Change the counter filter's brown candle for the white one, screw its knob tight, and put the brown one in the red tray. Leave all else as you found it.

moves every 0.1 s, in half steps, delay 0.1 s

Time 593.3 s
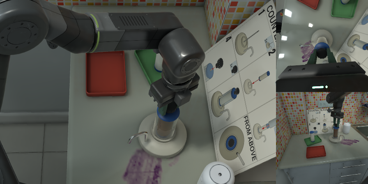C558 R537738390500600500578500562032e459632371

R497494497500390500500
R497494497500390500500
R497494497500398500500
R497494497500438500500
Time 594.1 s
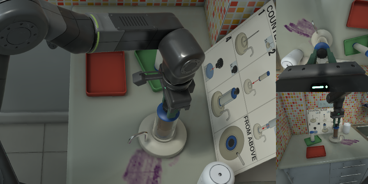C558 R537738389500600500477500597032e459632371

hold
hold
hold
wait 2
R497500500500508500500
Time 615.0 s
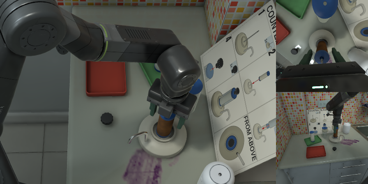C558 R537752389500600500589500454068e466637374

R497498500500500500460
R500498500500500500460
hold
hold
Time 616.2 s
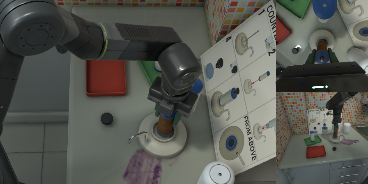C558 R537748390499600500589500454041e465636374

R499418499
R499414499
R497414500
R497418500
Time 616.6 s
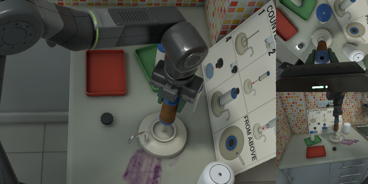C558 R537730390500600500589500454041e458631370

R497424503
R486444515
R471468531
R454496551
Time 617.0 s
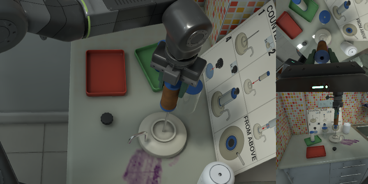C558 R535717392500600500589500454041e452628368

R442518565
R439534570
R439540570
R439540570
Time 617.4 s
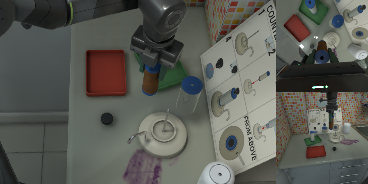C558 R524722406500600499589500454041e446627371

R439540570
R439542570
R439544567
R439544567
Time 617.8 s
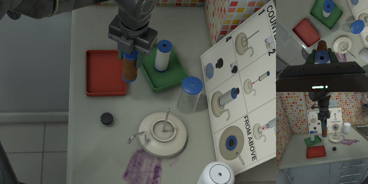C558 R511731422500600499589500454041e443628378

R441546566
R445552562
R453556552
R468552536
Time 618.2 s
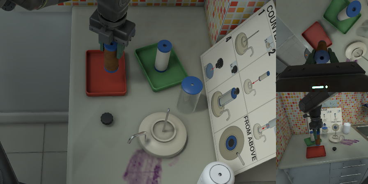C558 R499743437500600499589500454041e442630387

R482542519
R491522505
hold
hold
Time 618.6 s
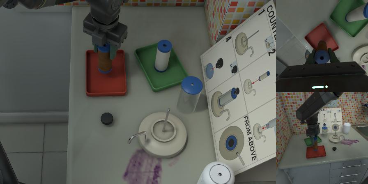C558 R495751441499600500589500454041e443633393

hold
hold
hold
R500520497
R500540497
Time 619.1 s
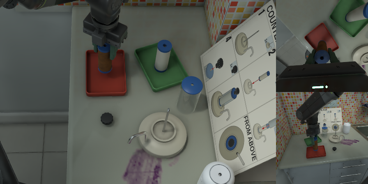C558 R495751441500600500589500454041e442633393

R499540499
R499526499
R497512497
hold
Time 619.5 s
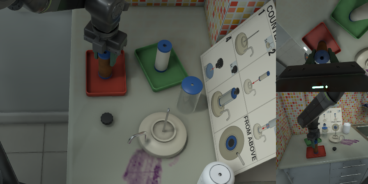C558 R495759441499600500589500454041e445636397

R499498499
hold
R500500497500500500527
R500500497
hold
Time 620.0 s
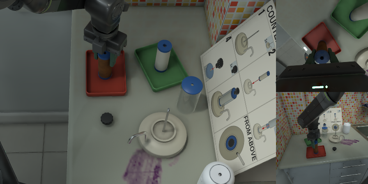C558 R495759441499600500589501454041e445636397

hold
hold
R499498499
hold
hold
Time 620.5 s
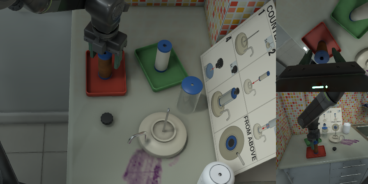C558 R495760441499600500589500454068e446636397

R499470499
R503442500
R521426503
R546428507
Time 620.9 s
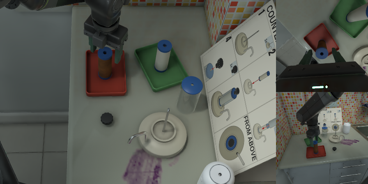C558 R496751441499600500589500454068e444634394

R573444513
R591464518
R601482520
R604490520
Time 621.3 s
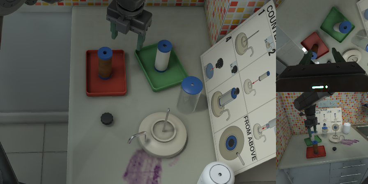C558 R513740445499600500589501454068e449636394

R601500520
R594508518
R567520513
R539528505
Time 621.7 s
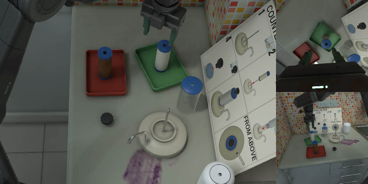C558 R535741449499600499589501454068e463647400

R515518502
hold
R499498499
hold
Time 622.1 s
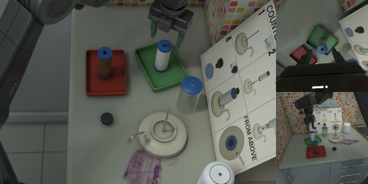C558 R538745450499600500589500454068e467651403

R499502499
R499518496
R498534494
R499544496
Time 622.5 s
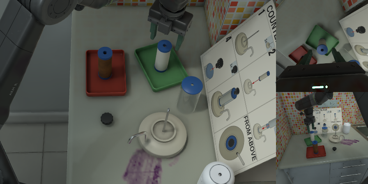C558 R538748449499600500589500454068e467651403

R499548496
R497544497
R499534499
R499518499
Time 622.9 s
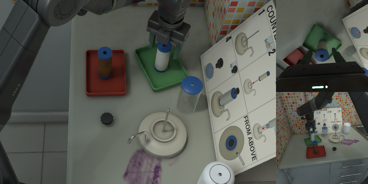C558 R538758449499600500589500454068e470655405

hold
hold
R499498499501500499460
R499498499501500499460
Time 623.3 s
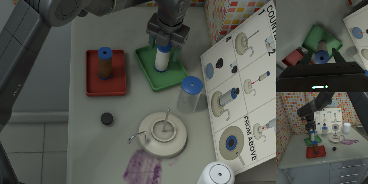C558 R538759449499600500589500454068e470656405

R499498499500500500460
R499498499500500500460
R499498499500500500460
hold
hold
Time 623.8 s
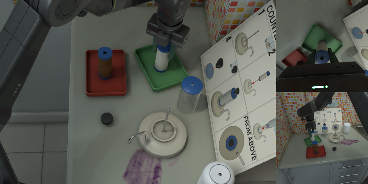C558 R538759449500600500589500454041e470655405

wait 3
R499472499
R499444493
R499424472
R498420446
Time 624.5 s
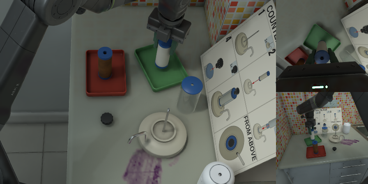C558 R538752448500600500589500454041e469653404

R497424428
R499430418
R500436412
R498440408
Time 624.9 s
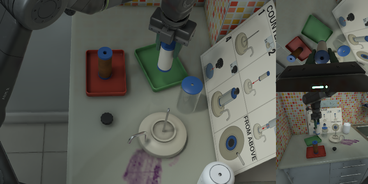C558 R538736432500600500589500454041e464642392

R497442409
R497442409
R498444408
R497446406
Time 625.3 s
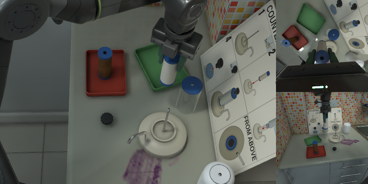C558 R538723412500600500589500454041e458634380

R497452409
R497466415
R498490438
R498510462
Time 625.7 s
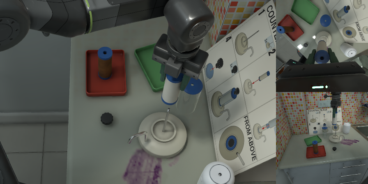C558 R537715393500600500589500454041e452629369

R498512483
hold
hold
hold
hold
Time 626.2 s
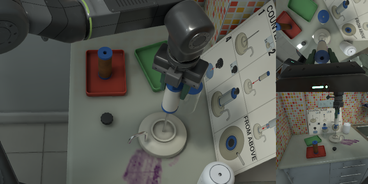C558 R537717390500600500589500454041e452628368

R499514499
R499530499
R499548499
R497564500
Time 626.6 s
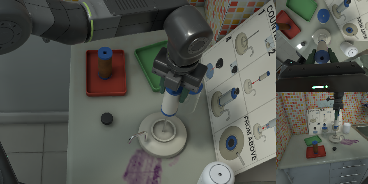C558 R537722389500600500589500454041e454629368

R497586500
R497598500
R497590500
R496572498
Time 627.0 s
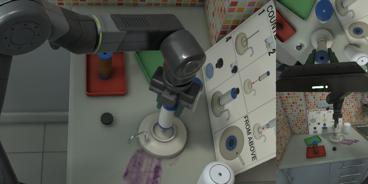C558 R537742390499600500589500454041e460633371

R496548498
R499528499
R499512499
hold
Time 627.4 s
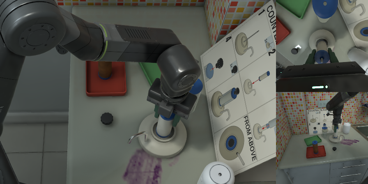C558 R537752389500600500589500454041e465636374

hold
R497500500500500500527
hold
hold
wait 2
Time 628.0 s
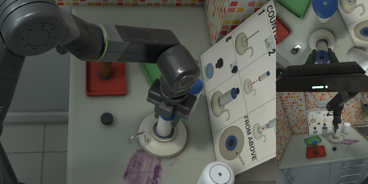C558 R537752389500600500589500454049e466636374

hold
hold
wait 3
R499474499
R501450501
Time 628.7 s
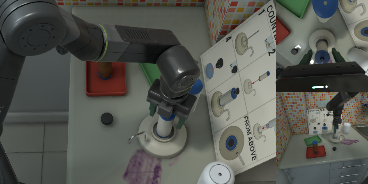C558 R537752389500600500589500454068e466636374

R512444519
R526456541500500500518
R543472563
R554484575
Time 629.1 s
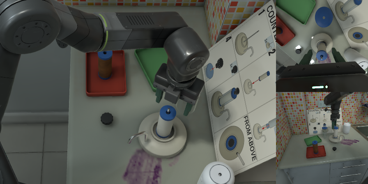C558 R541741396500600500589500454068e463635374

R558496580
R552506577
R539518556
R522524534
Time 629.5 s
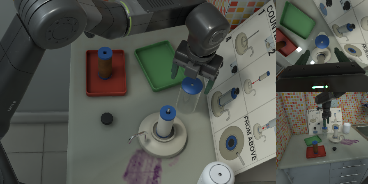C558 R554741412499600500589500454086e473644384

R509516513
hold
hold
hold
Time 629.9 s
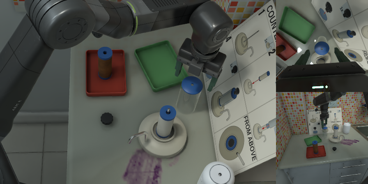C558 R556744415500600500589500454086e476648387

hold
R497518500
R497538500
R497550500
R499550499
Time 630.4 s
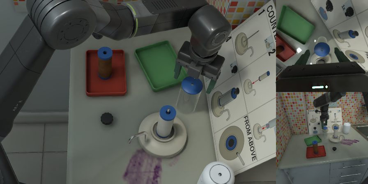C558 R556748415500600500589500454086e477650387

R497544497
R499534499
R497518500
hold
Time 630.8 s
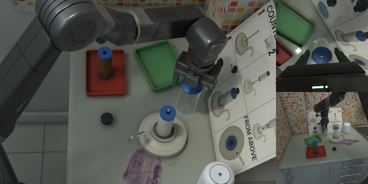C558 R556758415500600500589500454086e480653389

hold
R499498499500500500460
R499500499500500500460
R499498499500500500460
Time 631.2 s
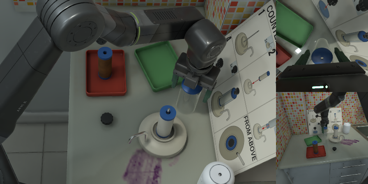C558 R556759415500600500589500454086e480653389

hold
R500498500500500500460
R500500500500500500490
R497500500500500500490
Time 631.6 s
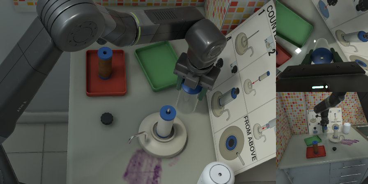C558 R556759415499600500589500454058e480653389

R497500500500500500490
hold
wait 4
R499472499
R499444499
